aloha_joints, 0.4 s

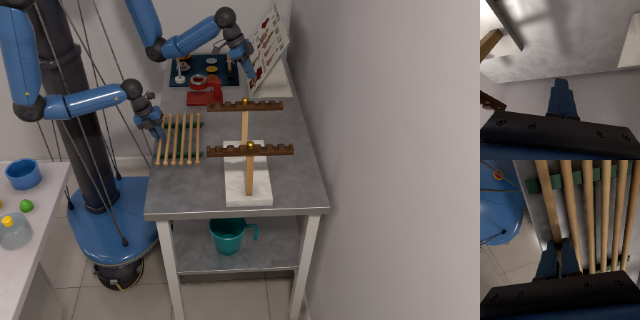R joints -51 -17 111 -7 -76 112, 298 14 23, 28 16 -95, 82 48 32, 11. L joints 10 8 118 2 -100 -4, 542 290 216, 45 5 -89, -10 100 0, 0. Torso joints 744. Base. Camera 1102 -927 989, -33 67 -67, 89 45 1
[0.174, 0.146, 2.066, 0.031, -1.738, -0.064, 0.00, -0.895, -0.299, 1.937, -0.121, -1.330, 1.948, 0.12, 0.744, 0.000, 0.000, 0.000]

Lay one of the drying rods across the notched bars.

[0.174, 0.145, 2.067, 0.030, -1.739, -0.064, 0.00, -0.888, -0.309, 2.000, -0.117, -1.381, 1.935, 0.00, 0.744, 0.000, 0.000, 0.000]
